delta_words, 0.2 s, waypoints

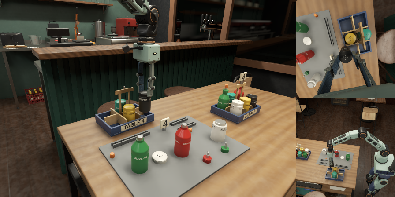R -6 247 713, -1 100 -1, -63 0 77, 48. Base. Camera 416, 1 37 93, 100 -2 0

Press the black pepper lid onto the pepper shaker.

R left 10 down 7 away 30 tipaway 0 close 12 B500500500
